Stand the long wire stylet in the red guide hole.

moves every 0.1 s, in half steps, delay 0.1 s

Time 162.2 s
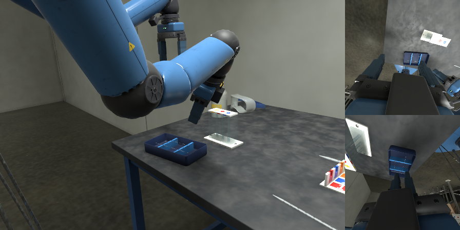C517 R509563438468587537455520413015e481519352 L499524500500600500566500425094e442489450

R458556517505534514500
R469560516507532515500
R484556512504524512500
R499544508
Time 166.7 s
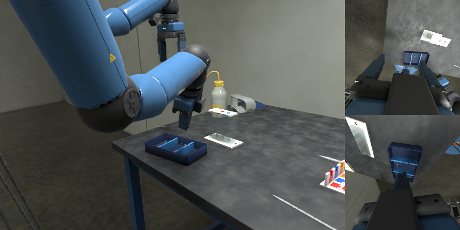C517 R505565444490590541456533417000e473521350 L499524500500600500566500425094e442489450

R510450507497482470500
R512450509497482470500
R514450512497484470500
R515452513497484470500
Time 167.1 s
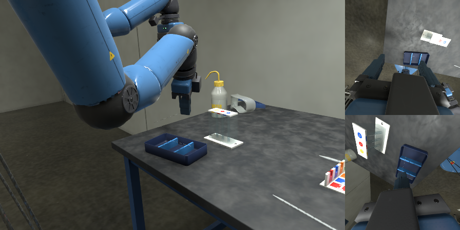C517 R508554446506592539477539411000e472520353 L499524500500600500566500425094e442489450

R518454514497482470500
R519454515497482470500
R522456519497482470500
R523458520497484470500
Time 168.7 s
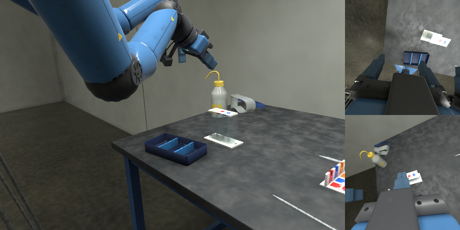C517 R534525469560562551556513418000e474513367 L499524500500600500566500425094e442489450

R534508527498484474500
R527514522499488476500
R514520512
R504524502500498497500
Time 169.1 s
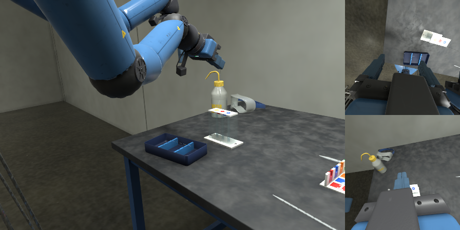C517 R541528475565551556566500425000e475512368 L499524500500600500566500425094e442489450

R499520498
R499512498
hold
hold
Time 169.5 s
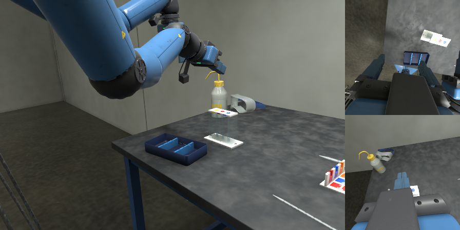C517 R541531475565551557566500425000e475512367 L499524500500600500566500425094e442489450

R499500498
hold
hold
R500498500
hold
R500498500
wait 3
R502502499
R502506499
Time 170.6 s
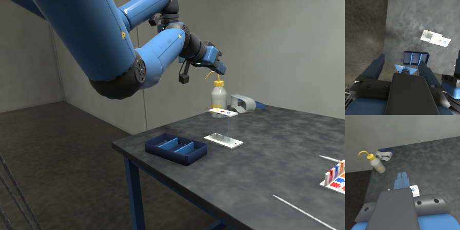C517 R541531475565551557566500425000e475512367 L499524500500600500566500425094e442489450

R499508498
R499506498
R500506500
R500506500
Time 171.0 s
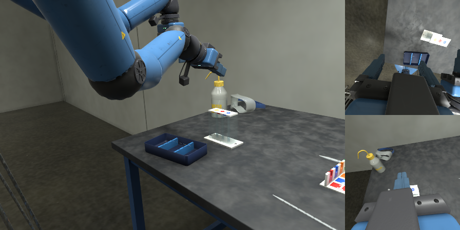C517 R541533474565551557566500425000e475513367 L499524500500600500566500425094e442489450

R500508500
R499514498
R499520498
R500528500
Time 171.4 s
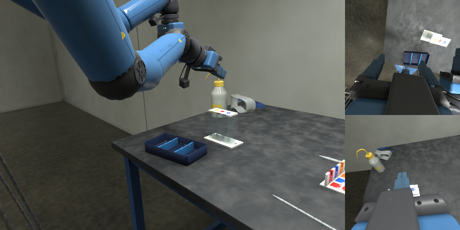C517 R541536474565551557566500425000e475513366 L499524500500600500566500425094e442489450

R500536500
R499538498
R499540498
R500540500
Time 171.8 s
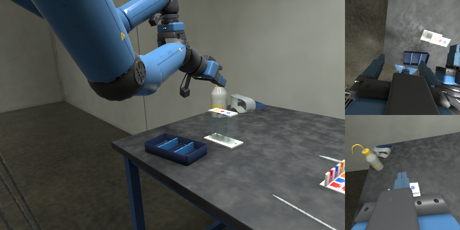C517 R541544474565551557566500425000e475513366 L499524500500600500566500425094e442489450

R500538500
R499538498
R499538498
R500536500
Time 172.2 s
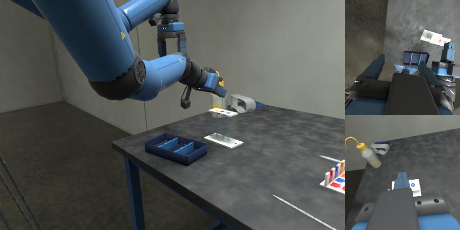C517 R541553474565551557566500425000e475513367 L499524500500600500566500425094e442489450

R500530500
R499522498
R499514498
R500506500
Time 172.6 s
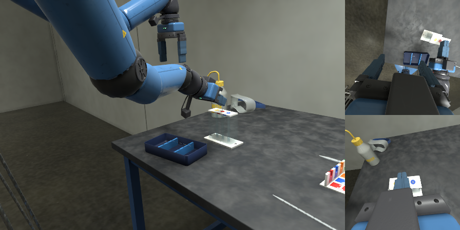C517 R541559474565551557566500425000e475512368 L499524500500600500566500425094e442489450

hold
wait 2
R499500498500500500516
hold
hold
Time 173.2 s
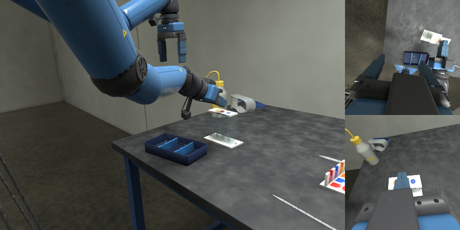C517 R541560474565551557566500425000e475512368 L499524500500600500566500425094e442489450

hold
hold
hold
R496496498
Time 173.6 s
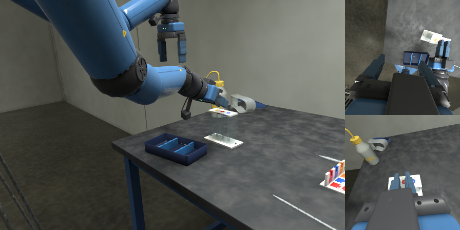C517 R541560474565551557566500425016e475512368 L499524500500600500566500425094e442489450

R488490491
R478480481500500500533
R468470472
R462464466500500500540
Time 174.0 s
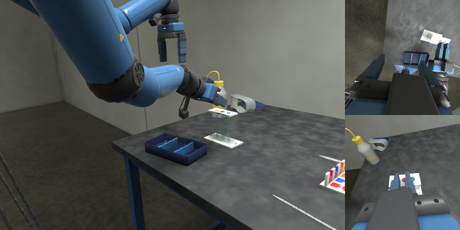C517 R538557471565551557566500425016e472516362 L499524500500600500566500425094e442489450

R463460465500500500540
R464456467502500499540
R464456470502500499540
R470462475500500500540
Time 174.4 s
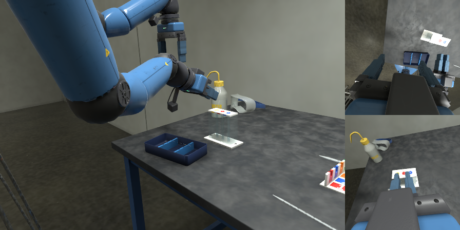C517 R529547464564551557566500425022e467521353 L499524500500600500566500425094e442489450

R478470481500500500540
R487480487499502498540
R496490495499502498538
R500498500500500500500
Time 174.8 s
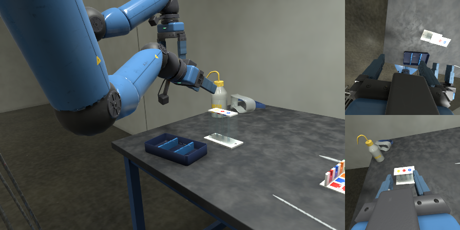C517 R525542460565551557566499425068e466522350 L499524500500600500566500425094e442489450

hold
hold
hold
hold
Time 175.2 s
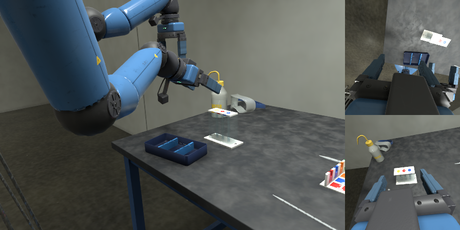C517 R525542460565551557566500425094e466522350 L499524500500600500566500425094e442489450

hold
hold
hold
hold
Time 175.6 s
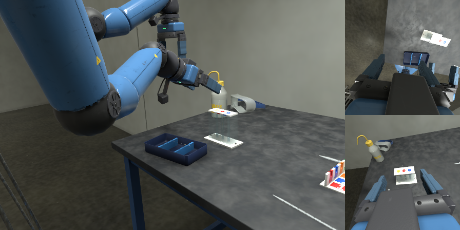C517 R525542460565551557566500425094e466522350 L499524500500600500566500425094e442489450

hold
hold
hold
hold
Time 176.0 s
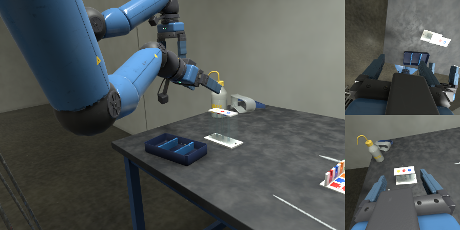C517 R525542460565551557566500425094e466522350 L499524500500600500566500425094e442489450

done
